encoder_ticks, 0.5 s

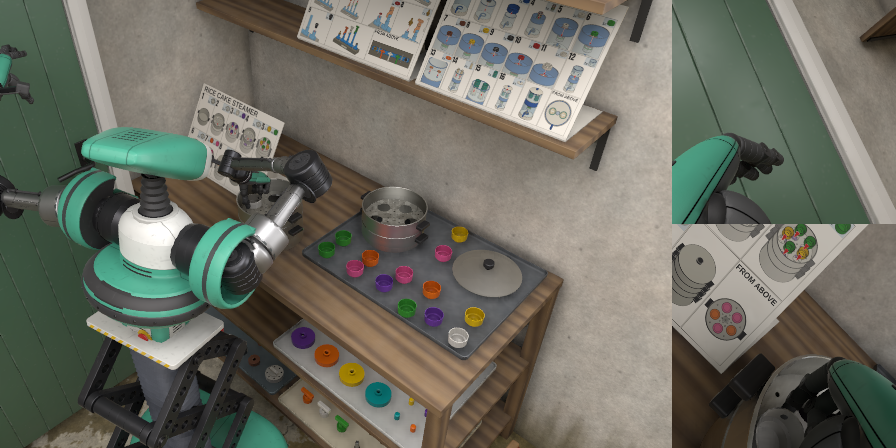R joints 118 8 -112 97 68 -71 98, 509 79 915, 0 0 -100, 100 -4 0, 28, tips 14 16 124, 15 74 125, 6 45 63, -10 43 56, -22 41 51. L joints 127 108 -17 125 82 -107 36, 149 471 1382, 72 30 -62, -44 -49 -75, 96, tips 15 12 123, 21 -106 124, 4 -106 125, -13 -107 122, -28 -104 102. Torso joints 217. Base. Camera -699 -896 2052, 68 38 -63, 49 -87 0
3390,2139,775,3153,2824,1240,3168,28,14,16,124,15,74,125,6,45,63,-10,43,56,-22,41,51,3491,3281,1857,3465,2979,829,2460,96,15,12,123,21,-106,124,4,-106,125,-13,-107,122,-28,-104,102,217,0,0,2048

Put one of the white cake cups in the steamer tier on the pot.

3390,2139,775,3153,2825,1240,3168,39,14,9,125,15,82,126,6,44,67,-10,42,57,-21,40,53,3491,3281,1857,3465,2979,829,2460,96,15,12,123,21,-106,124,4,-106,125,-13,-107,122,-28,-104,102,217,0,0,2048
